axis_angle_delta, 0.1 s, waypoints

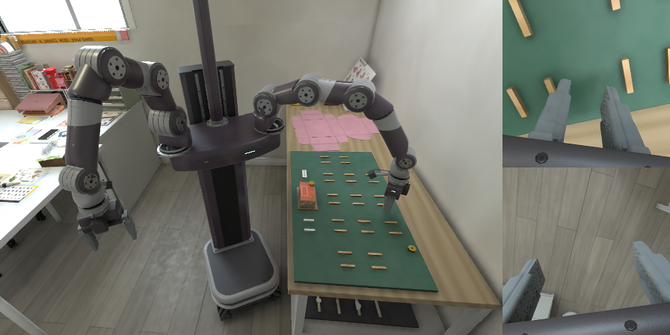R 341 -410 1034, 0 0 -100, 0 100 0, 94. L 402 547 867, 0 -1 -100, -63 78 -1, 34. Base. Camera 931 -165 1621, -77 23 -59, 33 94 -5

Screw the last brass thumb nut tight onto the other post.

right position: -0.1 0.0 0.0
left position: 2.8 2.7 -0.7; rotation: 0.02 -0.02 1.00 12.9
base: 0.0 0.0 -0.1
